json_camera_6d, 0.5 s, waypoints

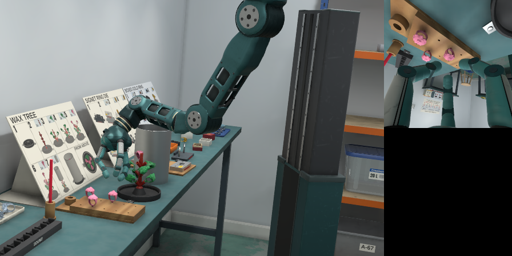R -243 143 1651, -1 91 -42, 100 -1 -5, 30, tips 0 -22 153, 27 15 152, -15 9 153. Base. Camera 570, 8 -98 -19
{"arm": {"position": [-0.243, 0.143, 1.651], "rotation": [0.049, 0.421, 0.906, 0.999, -0.011, -0.049], "gripper": 0.030, "thumb": [0.000, -0.022, 0.153], "index": [0.027, 0.015, 0.152], "middle": [-0.015, 0.009, 0.153]}, "base": [0.000, 0.000, 0.000]}

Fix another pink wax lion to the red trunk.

{"arm": {"position": [-0.241, 0.165, 1.639], "rotation": [0.103, 0.408, 0.907, 0.995, -0.058, -0.086], "gripper": 0.030, "thumb": [0.000, -0.022, 0.153], "index": [0.027, 0.016, 0.152], "middle": [-0.015, 0.009, 0.153]}, "base": [0.000, 0.000, 0.000]}
